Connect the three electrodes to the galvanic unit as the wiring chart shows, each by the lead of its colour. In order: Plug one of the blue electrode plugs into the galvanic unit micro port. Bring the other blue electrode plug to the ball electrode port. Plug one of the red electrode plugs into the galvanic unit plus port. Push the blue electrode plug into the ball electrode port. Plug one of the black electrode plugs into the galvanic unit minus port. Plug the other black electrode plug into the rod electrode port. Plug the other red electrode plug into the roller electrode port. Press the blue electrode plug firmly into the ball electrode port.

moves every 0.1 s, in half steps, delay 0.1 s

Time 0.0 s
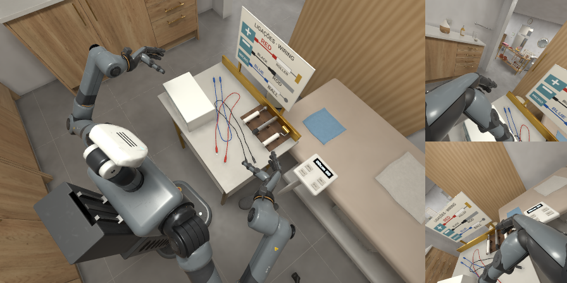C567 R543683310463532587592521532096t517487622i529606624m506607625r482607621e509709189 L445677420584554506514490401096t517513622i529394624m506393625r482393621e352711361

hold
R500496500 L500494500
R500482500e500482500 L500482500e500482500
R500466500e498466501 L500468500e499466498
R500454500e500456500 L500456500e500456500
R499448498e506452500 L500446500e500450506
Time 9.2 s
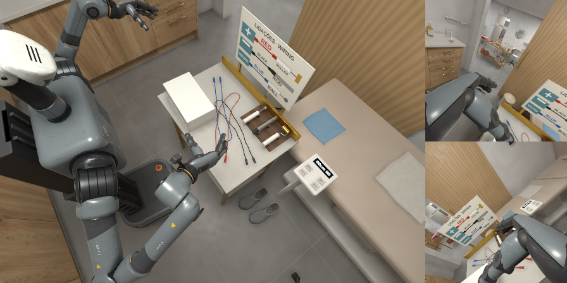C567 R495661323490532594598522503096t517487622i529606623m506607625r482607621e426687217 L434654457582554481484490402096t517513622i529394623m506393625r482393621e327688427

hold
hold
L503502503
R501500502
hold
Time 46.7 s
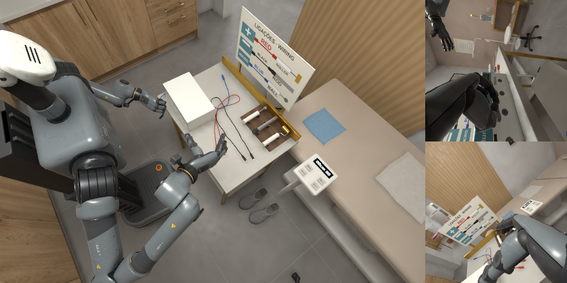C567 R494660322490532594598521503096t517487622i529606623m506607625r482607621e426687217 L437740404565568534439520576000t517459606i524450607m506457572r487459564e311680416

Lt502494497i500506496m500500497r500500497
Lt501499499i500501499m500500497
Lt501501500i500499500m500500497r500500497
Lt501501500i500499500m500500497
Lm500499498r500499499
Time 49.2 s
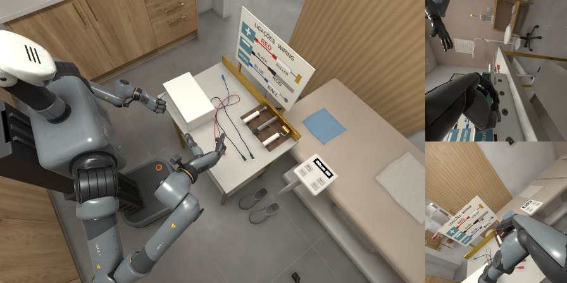C567 R494660322490532594598521503089t517487622i529606624m506579621r484587622e426687217 L437740404565568534439520576000t517460607i524449608m506456568r487458561e311680416

Rm500477464r502467450
Rr500490471
Rm500498493r500498490
Rm500500495r500500495 Li500501500
R502502501503500503500t500505501i499490501 L499496504t500499500i500500499m500500501
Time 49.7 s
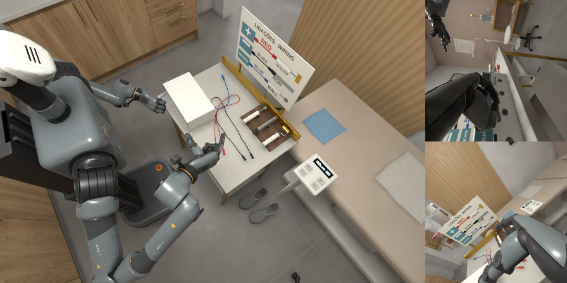C567 R494660322490532594598521503071t517487622i529605624m506544577r487539571e426687217 L437740404565568534439520576000t517460607i524449608m506456568r487458561e311680416

R506506506509502510500t500510502i499485501 L500486515500498500500t500505500i500495500m500500503r500501502
R510510514515502516500t500511502i499484498 L500472534499496502500t500510501i501488501m500500505r500501504
R516514518522504523500t500511500i499487491 L500454556499494502500t500513502i501487501m500500505r500501505
R518516519525504526500t500511495i499487485 L503442572497492503500t500509501m500500504
R517514520527504527500t500510491i499489487 L509438579495488506500
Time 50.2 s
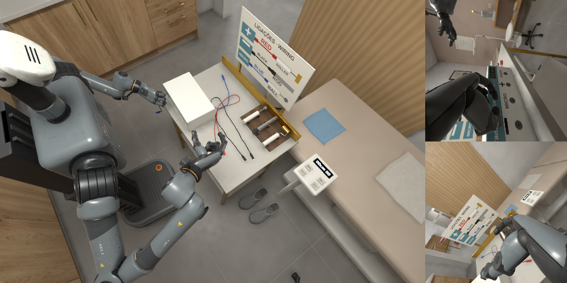C567 R497662326489518598594534505047t517500624i527584619m506544575r487540567e427689218 L437733413563569535436520574007t517470608i525437609m506456574r487460566e311673420

R515514521527504527500t500512485i499490492 L524442578494484506500t501501499i500499500
R515516523525504528500t500511488i499490498 L544452574494478508500
R517518522523504528500t500511492i499489500 L560466567492472509500
R517516522523504528500t500510497i500495500 L573480555490470509500
R515516521525504528500t500510499i500496500 L576490544488468510500e583494560
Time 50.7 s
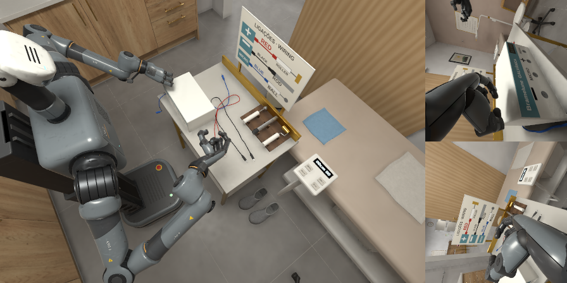C567 R501665332490491599582556513021t517518608i526567609m506544575r487540567e429695223 L447720433550577540422520559010t517472607i526435609m506456575r487460567e320659433

R512516519523504528500t500502499i500498499 L576496535488466510500e585510551
R512516519523502528500t500505498i499491496m500499498r500500498 L573500532488466508500
R510516520523502528500t500499500i500499500m500499500r500500499 L569502527488468508500
R510514520524502530500t500502500 L566504524488468508500
R508514519522502531500t500502501i500503502m500500501r500500501 L566504524487466506500
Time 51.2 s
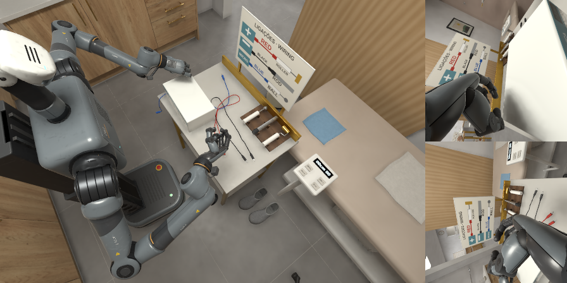C567 R505669337498468595565572526011t517525607i525562607m506543574r487540566e430701228 L466720443530585544406518530010t518472607i526435609m506456575r487460567e341664446

R510514518522502531500t501507498i500494497m500500499r500500499 L566502524487466506500
R508514519522502531500t500501500i500501500m500501500r500500501 L564502524487468506500
R508514519522502531500t500501500 L560502526487468504500
R505514517521502529500 L559502528487468504500
R503514518521500529500i500502501 L558500532487466504500
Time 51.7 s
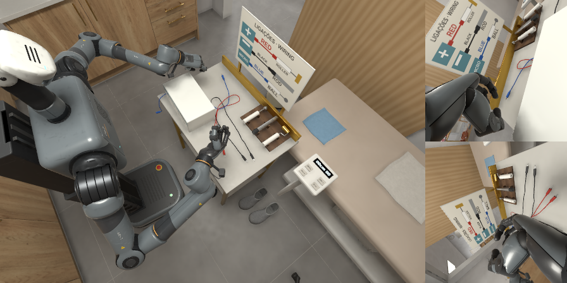C567 R508672342512450586543581541009t518528607i525564608m506544574r487540567e429707234 L482721450512591538401515497010t518472607i526435609m506456575r487460567e361678447

R505514517522500531500 L556500533488466502500
R505514515520500532500 L559500536488466502500
R502512514520500532500 L562502540488468502500
R502512514520500532500 L564502539487468500500
R500514515520500532500 L564504539489466497500e583498479
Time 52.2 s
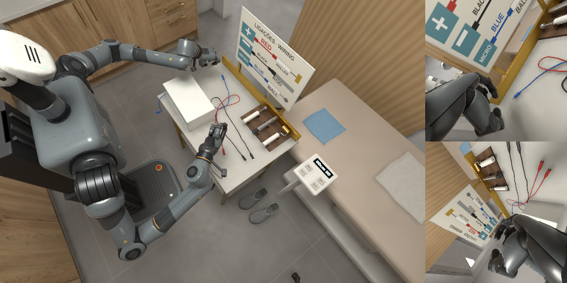C567 R509675346528440575519580557010t518528607i526565609m506544575r487540567e427711240 L498722460499596528407509465010t518472607i526435609m506456575r487460567e383684444

R500514515520500532500 L559502534491470499500
R500512513520498532500 L545502524493480498500
R497512511520498532500 L527502513498488499500
R495512510518498532500 L510500505
R495512510518498532500
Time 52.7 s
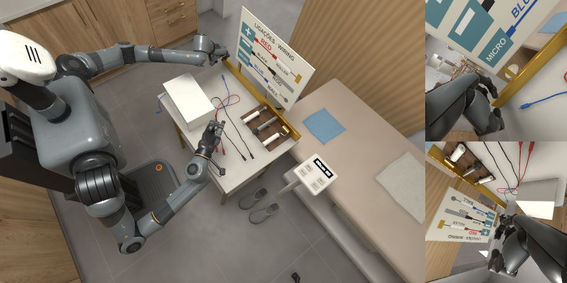C567 R510678349546438564495570571010t518528607i526565609m506544575r487540567e425715245 L509722466495598520416507446010t518472607i526435609m506456575r487460567e401683438

R495512510518498532500
R494512508519498534500
R494512508518498532500
R492512509518498532500
R490512509518498532500
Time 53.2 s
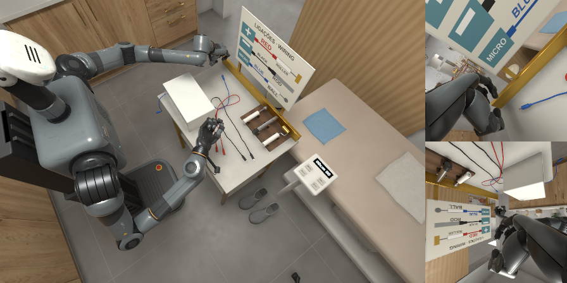C567 R509682352562445555474552581010t518528607i526565609m506544575r487540567e422716248 L509722467495598521416507446010t518472607i526435609m506456575r487460567e401683438

R488510510518496532500
R488510510518496532500
R488512510518498532500
R486512510516496533500
R485510511517496535500
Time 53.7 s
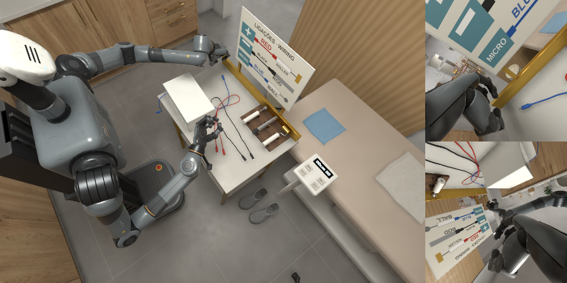C567 R507685354576458549459527587010t518528607i526565609m506544575r487540567e418717250 L509722467495598521416507446010t518472607i526435609m506456575r487460567e401683438

R483510512517496535500e487504504
R483510512516496533500
R483510513516496533500
R483510513516496533500
R481512514516496533500
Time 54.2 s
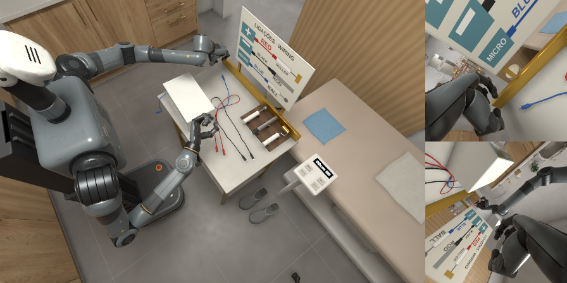C567 R502689357585476547451498587010t518528607i526565609m506544575r487540567e415718251 L509722467495598521416507446010t518472607i526435609m506456575r487460567e401683438

R479512515514496533500
R479512515515494535500
R483510512513496528500
R491504505507498515500
hold
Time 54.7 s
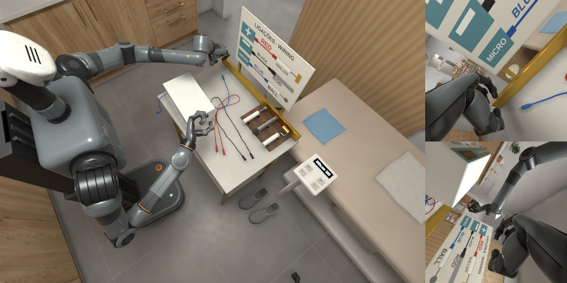C567 R498692361587495549451474583010t518528607i526565609m506544575r487540567e414718250 L509722467495598521416507446010t518472607i526435609m506456575r487460567e401683438

R500500500
hold
R497504503504500505500
R490508509508498519500
R481512514513496528500
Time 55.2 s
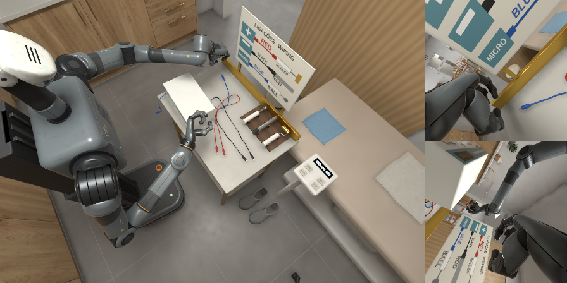C567 R497693361587498550452470582010t518528607i526565609m506544575r487540567e413718250 L509722467495598521416507446010t518472607i526435609m506456575r487460567e401683438

R477512515514496533500
R477514515515496535500
R478512517515494535500
R477514515513494536500
R477514515512494534500
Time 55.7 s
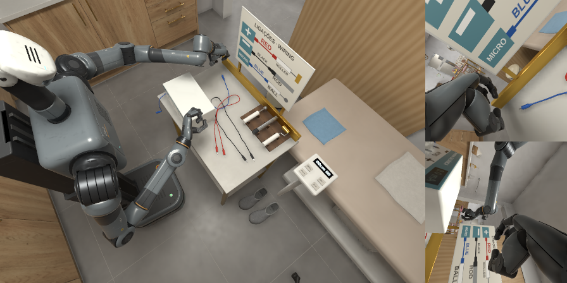C567 R491697366582518555462446575010t518528607i526565609m506544575r487540567e412718251 L509722467495598521416507446010t518472607i526435609m506456575r487460567e401683438

R477514515512496534500
R477516515513496536500
R476516516513494536500
R476516516511494534500
R477516513511496534500
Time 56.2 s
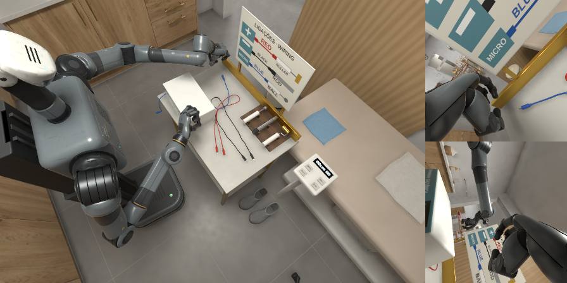C567 R485702370569536562479427566010t518528607i526565609m506544575r487540567e412717250 L509722467495598521416507446010t518472607i526435609m506456575r487460567e401683438

R476518511511496536500
R472520513511496536500
R471520513511496534500
R470520511509496535500
R469520509509496535500
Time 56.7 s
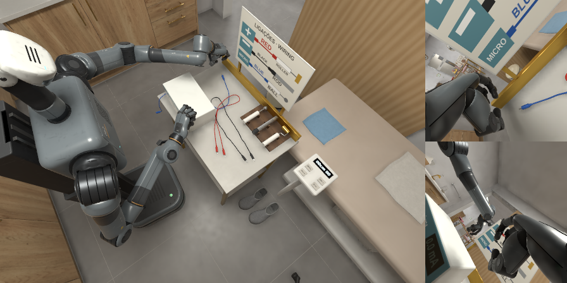C567 R477708374552550569503418558010t518528607i526565609m506544575r487540567e410717251 L509722467495598521416507446010t518472607i526435609m506456575r487460567e401683438

R467520508509494537500
R465520509509496537500
R465520509507496536500
R463522509507496538500
R461522508507496538500
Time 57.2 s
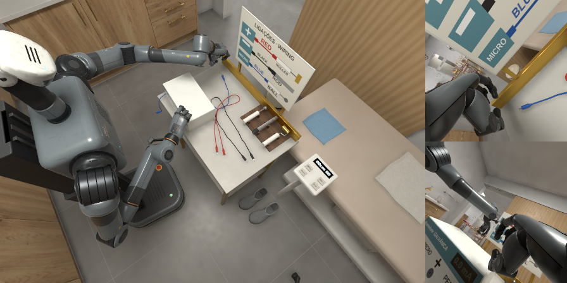C567 R467714377529559575528420552010t518528607i526565609m506544575r487540567e407717250 L509722467495598521416507446010t518472607i526435609m506456575r487460567e401683438

R462524507505496536500
R462524507505496536500
R460524506505498538500
R458526507505498538500
R461526508503498537500
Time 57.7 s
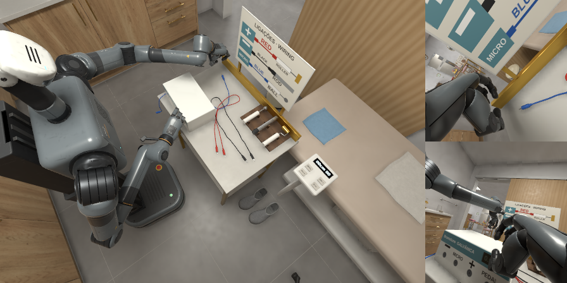C567 R456720379505561579553431549010t518528607i526565609m506544575r487540567e402715249 L509722467495598521416507446010t518472607i526435609m506456575r487460567e401683438

R461528510501498537500
R463528509501498537500
R463530509501498537500
R464530511501498537500
R469526509499498530500
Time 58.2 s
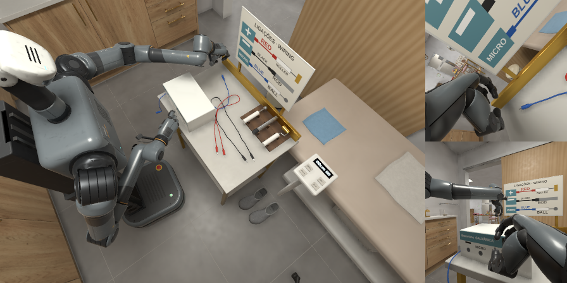C567 R445728382482558580573453550010t518528607i526565609m506544575r487540567e399715250 L509722467495598521416507446010t518472607i526435609m506456575r487460567e401683438

R485512505500498515500
hold
R502500499500500500500
hold
R495504504498500507500
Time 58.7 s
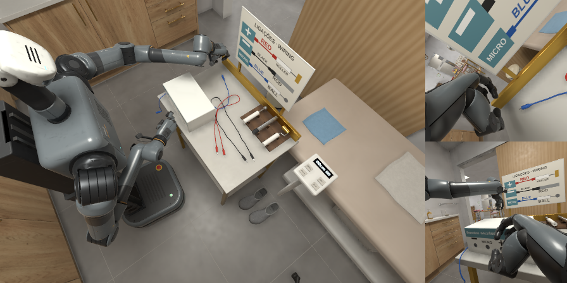C567 R442731383476555580577461550010t518528607i526565609m506544575r487540567e399715250 L509722467495598521416507446010t518472607i526435609m506456575r487460567e401683438

R480516508496500522500
R469528514498500534500e497504509
R467534516497502537500e500504513
R472538517495502537500e498506515
R474542516495500537500e500506519
